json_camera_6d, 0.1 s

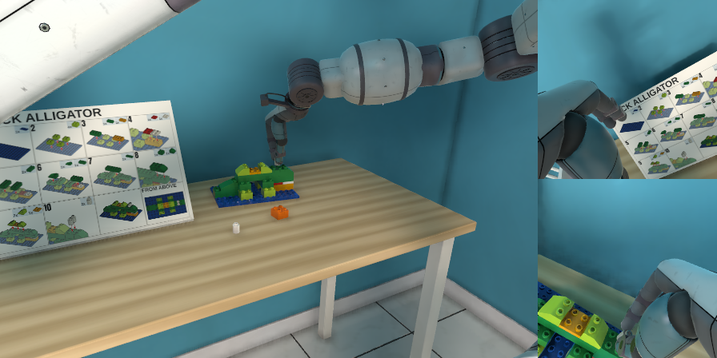R 23 -64 1129, -3 92 40, -30 -39 87, 0, tips 21 44 153, 24 73 154, 9 55 79. L -412 -190 647, -1 93 37, 53 32 -78, 119, tips 21 14 152, 30 -130 154, 6 -130 154. Base. Camera 1199, 1 -93 -37
{"right": {"position": [0.023, -0.064, 1.129], "rotation": [-0.953, 0.098, -0.287, -0.302, -0.387, 0.871], "gripper": 0.000, "thumb": [0.021, 0.044, 0.153], "index": [0.024, 0.073, 0.154], "middle": [0.009, 0.055, 0.079]}, "left": {"position": [-0.412, -0.190, 0.647], "rotation": [0.845, -0.187, 0.501, 0.534, 0.317, -0.783], "gripper": 0.119, "thumb": [0.021, 0.014, 0.152], "index": [0.030, -0.130, 0.154], "middle": [0.006, -0.130, 0.154]}, "base": [0.000, 0.000, 0.000]}

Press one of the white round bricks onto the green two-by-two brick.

{"right": {"position": [0.023, -0.061, 1.131], "rotation": [-0.953, 0.097, -0.287, -0.302, -0.379, 0.875], "gripper": 0.000, "thumb": [0.026, 0.064, 0.146], "index": [0.027, 0.054, 0.147], "middle": [0.009, 0.055, 0.079]}, "left": {"position": [-0.413, -0.190, 0.647], "rotation": [0.845, -0.187, 0.501, 0.534, 0.317, -0.783], "gripper": 0.119, "thumb": [0.021, 0.014, 0.152], "index": [0.030, -0.130, 0.154], "middle": [0.006, -0.130, 0.154]}, "base": [0.000, 0.000, 0.000]}
